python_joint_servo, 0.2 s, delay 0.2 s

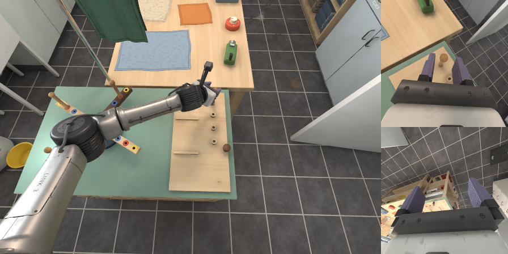R joints 125 24 61 122 -115 -84 129, 38 -607 479, 7 -12 -99, -97 20 -10, 94. L joints 62 14 -84 77 29 -35 -136, 649 -70 148, 63 -52 -57, -63 -77 0, 39. Torso joints 753. Base. Head 2 66. Camera 219 2 739, 41 1 -91, 3 -100 0
right.servo_j([2.177, 0.427, 1.069, 2.130, -2.007, -1.468, 2.244])
right.gripper.move(0.094)
left.servo_j([1.088, 0.242, -1.472, 1.341, 0.505, -0.618, -2.371])
left.gripper.move(0.039)
torso.move(0.753)
base.move(0.000, 0.000, 0.000)
head.move(0.034, 1.152)

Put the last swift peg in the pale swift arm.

right.servo_j([2.178, 0.426, 1.068, 2.128, -2.008, -1.470, 2.245])
left.servo_j([1.033, 0.140, -1.494, 1.112, 0.474, -0.482, -2.389])
